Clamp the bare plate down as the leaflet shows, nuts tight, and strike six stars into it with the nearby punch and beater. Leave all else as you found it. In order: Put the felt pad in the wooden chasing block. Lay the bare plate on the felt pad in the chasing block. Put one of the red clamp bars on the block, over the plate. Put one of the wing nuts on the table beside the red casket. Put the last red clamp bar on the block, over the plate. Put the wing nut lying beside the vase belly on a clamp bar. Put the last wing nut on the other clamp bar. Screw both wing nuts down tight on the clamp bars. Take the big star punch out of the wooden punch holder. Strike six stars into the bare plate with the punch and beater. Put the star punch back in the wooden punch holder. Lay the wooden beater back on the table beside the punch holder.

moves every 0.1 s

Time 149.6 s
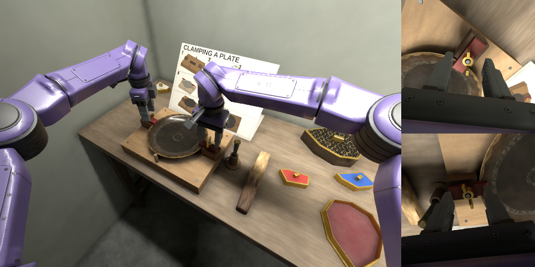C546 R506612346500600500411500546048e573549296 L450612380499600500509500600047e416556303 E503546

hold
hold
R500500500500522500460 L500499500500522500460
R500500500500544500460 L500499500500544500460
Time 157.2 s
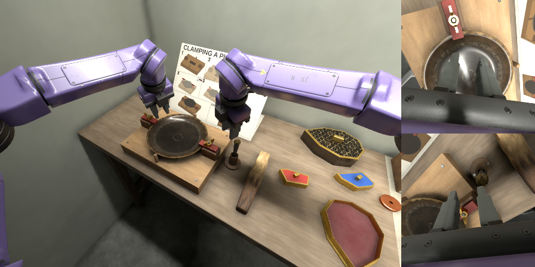C546 R524602348508599514551508414030e585546291 L466603371495596527584490553029e409548297 E503546

R549499505511479492500 L546500474521514505500
R549499505511479492500 L547500473521514505500
R549499506511479492500 L547500473521514505500
R548499506511479492500 L548500473521514506500
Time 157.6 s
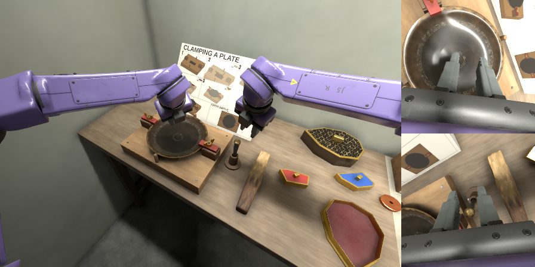C546 R539602350511595529570513430030e598545284 L481603363495587549592484537029e410545296 E503546

R548499506511479491500 L547500473521513506500
R548499505511480491500 L547499473521513506500
R548499505511480492500 L547500473521513505500
R547499505511480492500 L547499473521514505500
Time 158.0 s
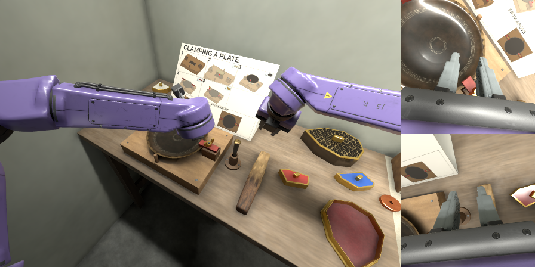C546 R554602352511590542585513449030e610547275 L495603354498573568597484520029e417540296 E503546

R547498505511479492500 L548499472521514505500
R547498505512479492500 L548499472521514506500
R547498505512479492500 L548499471521514506500
R547499505512479492500 L547502472521514506500
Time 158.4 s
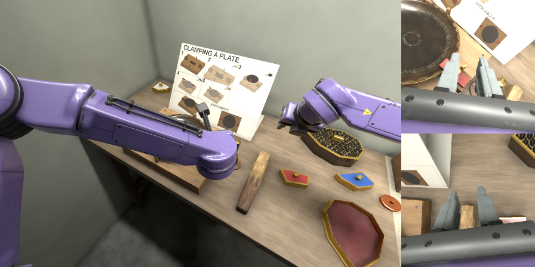C546 R569601353507583556595511471030e621553263 L510603345506556583599488501029e430536296 E503546

R546499504511480492500 L544506474521514505506
R546499504511480492500 L539515477521514505500
R544498504511480492500 L533524481521513505509
R539498504510482493500 L525528485518512505500
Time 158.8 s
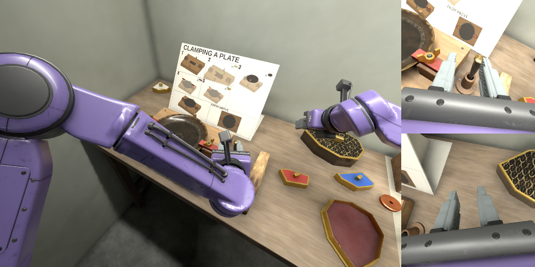C546 R583601355501575566600504494030e629562250 L522608338516536592599495485038e446534295 E503546

R532499503508486494500 L518527489515509504500
R520499502505491496500 L511519493509506502500
R510499501 L505511497505503501500
hold
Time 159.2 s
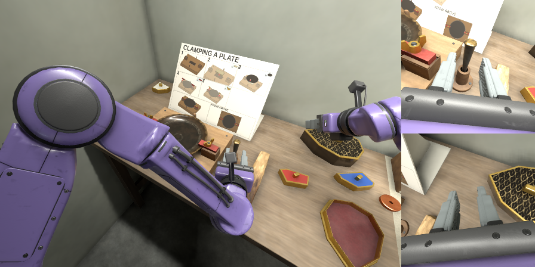C546 R590601355497571570600500505030e631568243 L526614336521526594597500478038e458537294 E503546

hold
hold
L501503508500500500504e501502501
L503506517500500500508e502506503
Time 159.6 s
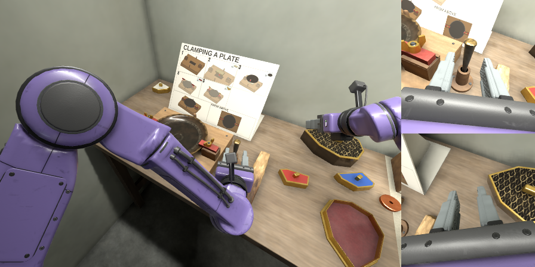C546 R590601355497571570600500505030e631568243 L526614337522526594597500478046e458537294 E503546

L505510525
L506511528500500500503
L506511527
L505510524
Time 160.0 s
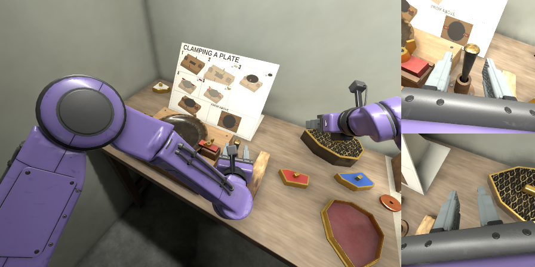C546 R590601355497571570600500505030e631568243 L528617346521526594597500478049e459541296 E503546

L503507516
L502504509
hold
hold
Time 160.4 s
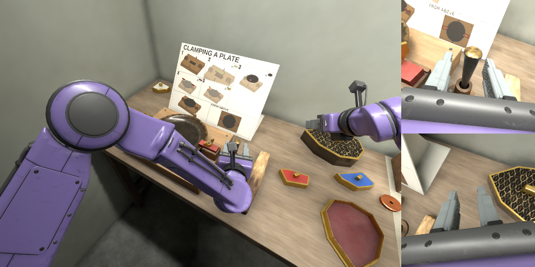C546 R590601355497571570600500505030e631568243 L529619349522526594597500478049e459544298 E503546

hold
L500500500500500500460
L500500500500500500460
L500500500500500500462
hold
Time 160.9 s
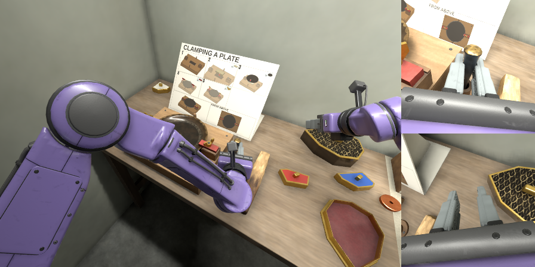C546 R590601355497571570600500505030e631568243 L529619349522526594597500478017e459544298 E503546

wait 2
R489505492496504501505 L500485500
R477510483492507502512 L500469500
R462516472488512503500 L499450500
R454518466485514503518 L496440500500501500500
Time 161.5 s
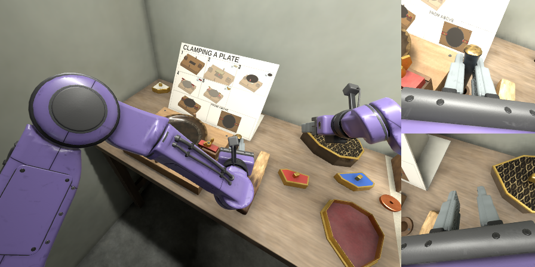C546 R585603351499575566600502499038e631566245 L529612349522526594597500478017e456540296 E503546

R449520462484516504500 L491436503501505499500e459468487
R448521461483517504507 L484437508501509499500
R448522460482517504500 L474443513501513499500
R447521460482517504506 L465450518501515499500
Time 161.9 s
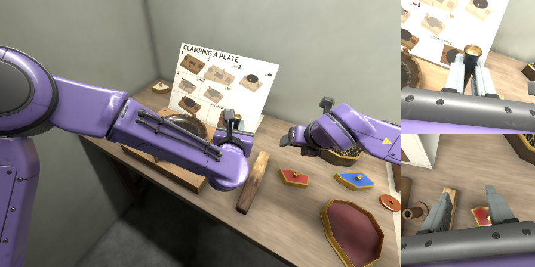C546 R569610340506586551598505480055e626558254 L525593351529526592596500471017e440531293 E503546

R447521460482516504500 L456465522501516499500
R447521460482516505507 L449478525501516499500
R447521460482516505500 L445491527501516499500
R448520461482516505504 L443496528501516500500
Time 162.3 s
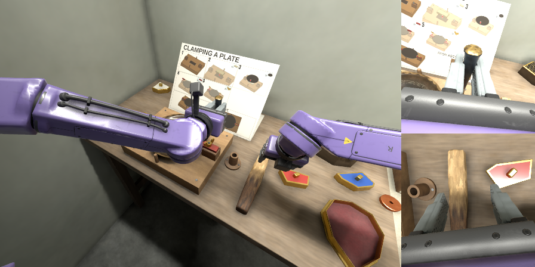C546 R552616327509594532593504463068e618551266 L511583358544525586589499454017e414533290 E503546

R454517465484514504500 L442500528501516500500
R462514472487512503500 L442503528501516500500
R476509482 L445511526501516499500
L449523524501517499500
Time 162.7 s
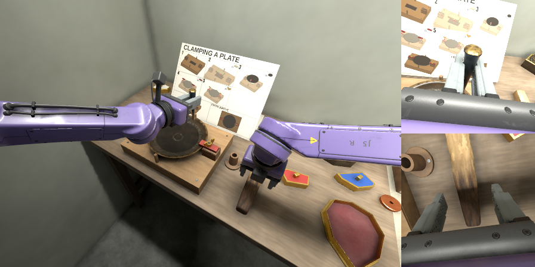C546 R540621317510598516586500449072e610550276 L494584367559524577580499439017e392545284 E503546

L457537520501516499500
R499500499 L465547516501516500500
L473548511501513500500
L479541508501510500500
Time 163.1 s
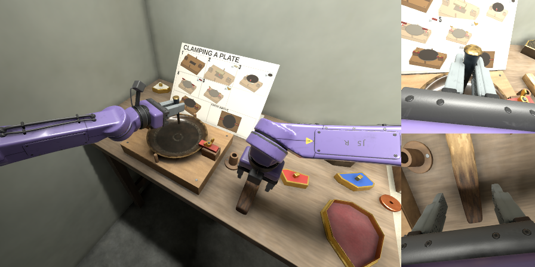C546 R538621316509598515586500449072e609550277 L482596373572523566568499427017e382564282 E503546

L487526504501506500500
L493513502
hold
hold
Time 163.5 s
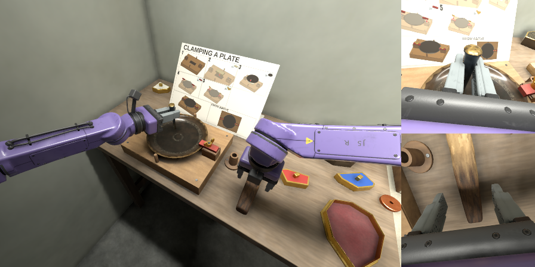C546 R538621317509598515586500449072e609550277 L478603374575522562564500423017e380573281 E503546

hold
hold
R501511501
R502522502
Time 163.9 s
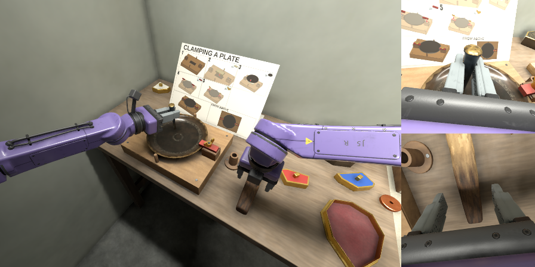C546 R538623317509598515586500449072e609550277 L478603374575522562564500423017e380573281 E503546

R503533504500501501500
R503537505
R503536505
R502532504
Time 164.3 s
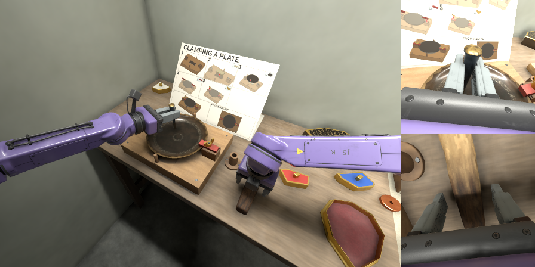C546 R539634318509599515585500448072e609555280 L478603374575522562564500423017e380573281 E503546

R502523502
R501512501500500500500
hold
R500501499
hold
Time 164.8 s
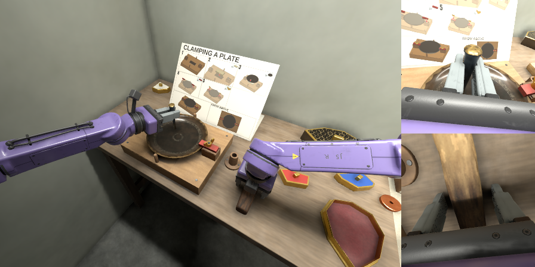C546 R540638319509599515585500448072e609557281 L478603374575522562564500423017e380573281 E503546

hold
R500500500500500500460
R500500500500500500460
R500500500500500500460
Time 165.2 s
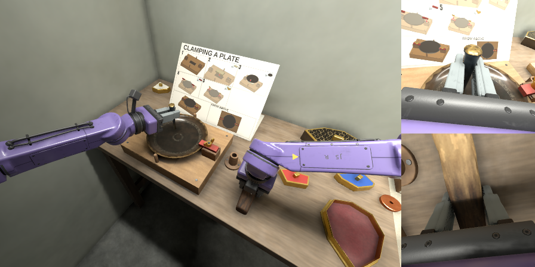C546 R540638319509598515585500448047e609557281 L478603374575522562564500423017e380573281 E503546

R500500500500500500490
R500501500500500500490
R500501500500500500490
R500501500500500500490
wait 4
R500488500 L502500500500504500500
R500474500 L504500500499508500500
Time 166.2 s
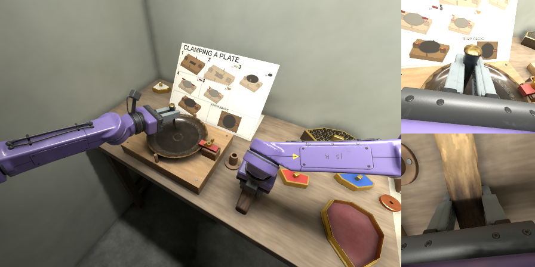C546 R540638318509599515586500448043e609557281 L478603374575522562563500423017e380573281 E503546

R500456501 L505500500499512500500
R500444500 L505498499500515499500
R500438500 L504499498500514499500
R499438500e501479487 L504499499500512499500e505511506
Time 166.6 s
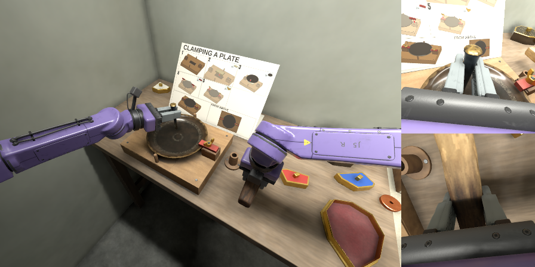C546 R540626319508599515585501448043e610551277 L480603374582523552554499416017e381575283 E503546

R499446500
R500457500
R500473500
hold
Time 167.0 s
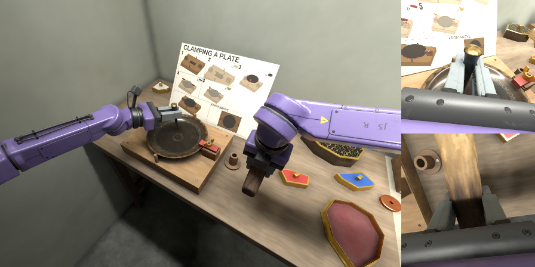C546 R539608319508599515586501448043e610546274 L481603374587522545546498411017e382577284 E503546

hold
hold
hold
R500498500500500499500
R500497504500498498500
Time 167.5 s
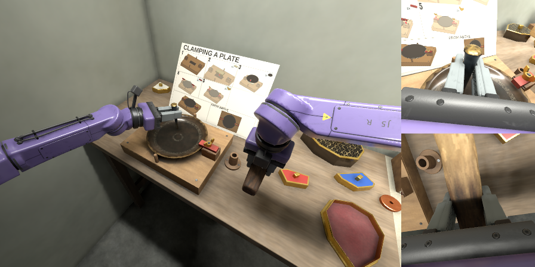C546 R539607319508599515586500448043e610546274 L481603374587522545546498411017e382577284 E503546

R500494511500495495500
R500489520501489491500
R499483530501484486500
R498475540503477480500e462475515
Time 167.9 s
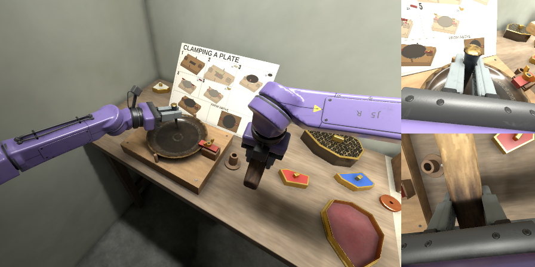C546 R539605324514598515590494456043e605542276 L481603374587522545546499411017e382577284 E503546

R497466548505471473500e451470515
R493454558510463465500e442464511
R487436568519454454500e436459502
R479419572529447448500e443460493
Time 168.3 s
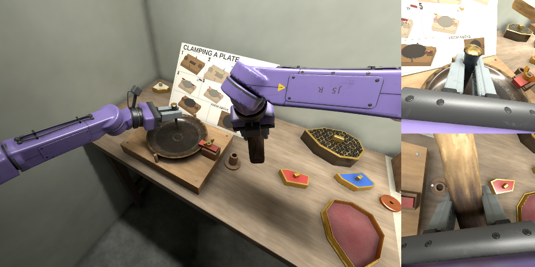C546 R538593341537587532593465488043e589532280 L481603374587522545546499411017e382577283 E503546

R471409567538447448500e459468487
R464406555542452454500e478477485
R459408541542459464500e491486488
R455412529540466472500e497492492
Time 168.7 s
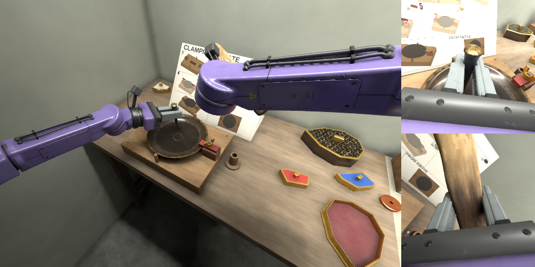C546 R529565360540540582562422508043e578523276 L481603374587522545546498411017e382577284 E503546

R453417519536472479500e498496496
R452423510532478485500e495498499
R457434503526484490500e492498501
R468450499518490494500e491499502
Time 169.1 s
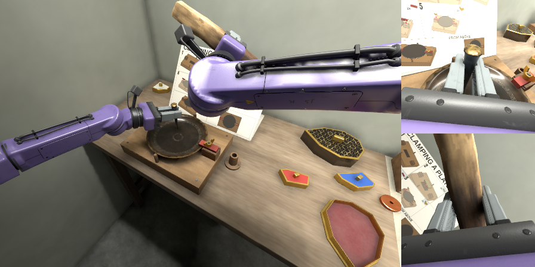C546 R514541365520502598545411492042e577522275 L481603374587522545546498411017e382577284 E503546

R481470498511495497500
hold
R497495499
hold
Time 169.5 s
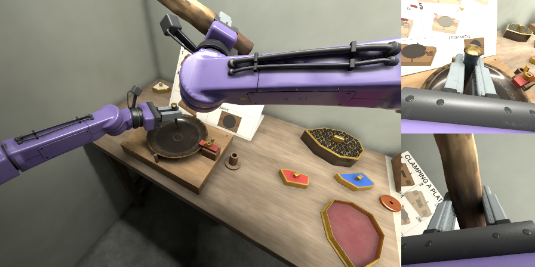C546 R509533365516492598543411486042e575522276 L481603374587522545546498411017e382577284 E503546

hold
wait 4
L501505499
L502510498
L502510498
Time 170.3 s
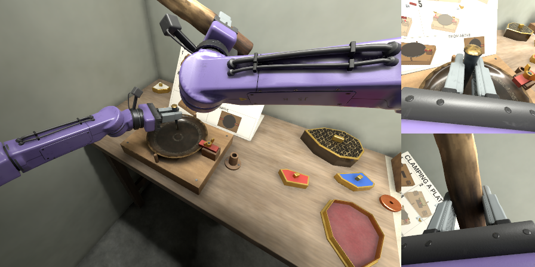C546 R509533365516492598543411486043e575522276 L481605374587522545546499411017e382578284 E503546

R500499499
hold
hold
hold
R500500500499501499500
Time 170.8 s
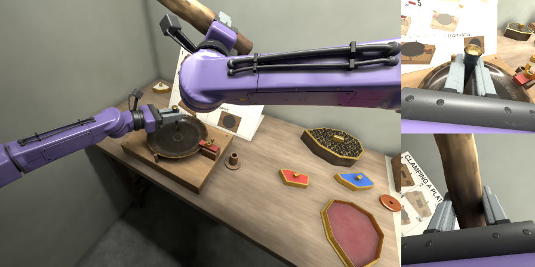C546 R509533365516492598543411486043e575522276 L481605374587522545546499411017e382578284 E503546

R500513500497502494500
R499573500491502475500
R499644500484501453500
R499704500478501435500
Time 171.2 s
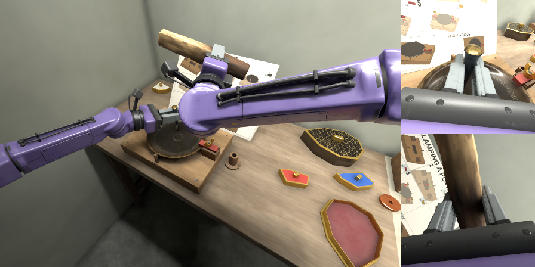C546 R508558365516497599515401495043e571523278 L481605374587522545547499411017e382579284 E503546

R501704499478500435500
R502590498490500471500
R501453498504500515500 L500501500
R499362498511499540490 L502496499
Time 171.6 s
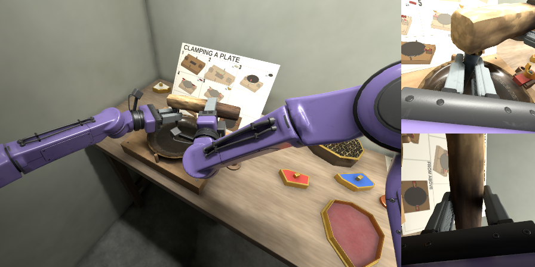C546 R509584365517501599490401503043e555530286 L481605374587522545546499411017e382579284 E503546

R502329494515499550490 L502492497
R508352464514499544460e561470455 L503491482
R513389435511499533490 L502492466
R511434435507500519490 L503496451
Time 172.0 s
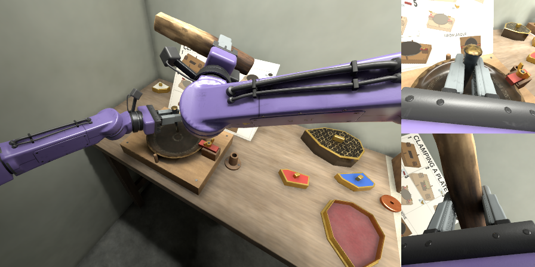C546 R511540354517496598535407490042e575519272 L482603368586522545547498412017e380576281 E503546

R508466455505500509490 L504498447
L504505461
L502512480
R500500502 L501512494
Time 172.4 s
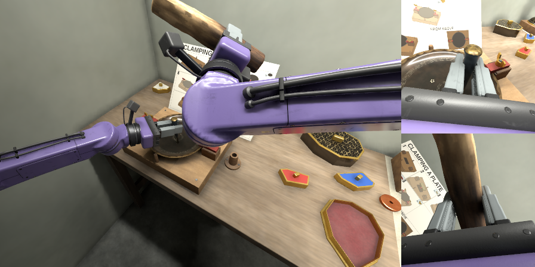C546 R512535347518494598540409487042e579516266 L482605356586522545547498412017e375576274 E503546

hold
L500503498
hold
L500503500
L500503500
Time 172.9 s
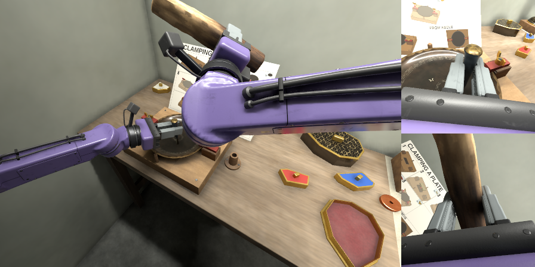C546 R512534347518494598540409487042e579516266 L482605356587522545546499411017e375577274 E503546

hold
hold
R500500501500500501500
hold
hold
R500499501
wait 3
R499569500494501479500 L500502500
